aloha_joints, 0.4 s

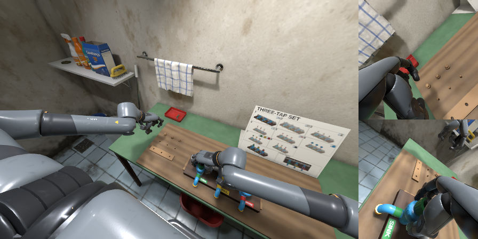R joints 60 44 -89 118 48 -38 18, 409 72 108, 1 0 -100, 18 98 0, 48, tips 17 14 124, 26 79 125, 6 79 125, -13 40 64. L joints -40 97 8 128 47 -28 45, 456 387 182, 1 1 -100, -99 16 -1, 22, tips 17 -19 107, 26 -73 109, 6 -44 74, -13 -40 66. Torso joints 745. Base. Camera 122 39 704, 63 35 -69, 48 -88 0
[-0.707, 1.685, 0.141, 2.229, 0.828, -0.494, 0.788, 0.23, 0.017, -0.019, 0.107, 0.026, -0.073, 0.109, 0.006, -0.044, 0.074, -0.013, -0.040, 0.066, 1.046, 0.774, -1.561, 2.063, 0.844, -0.661, 0.306, 0.50, 0.017, 0.014, 0.124, 0.026, 0.079, 0.125, 0.006, 0.079, 0.125, -0.013, 0.040, 0.064, 0.745, 0.000, 0.000, 0.000]

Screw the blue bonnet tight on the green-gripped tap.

[-0.706, 1.685, 0.141, 2.230, 0.827, -0.495, 0.789, 0.23, 0.017, -0.019, 0.107, 0.027, -0.073, 0.109, 0.006, -0.044, 0.074, -0.013, -0.040, 0.066, 1.242, 0.687, -1.549, 1.868, 1.724, -0.722, -0.778, 0.50, 0.017, 0.014, 0.124, 0.026, 0.079, 0.125, 0.006, 0.079, 0.125, -0.013, 0.040, 0.066, 0.745, 0.000, 0.000, 0.000]
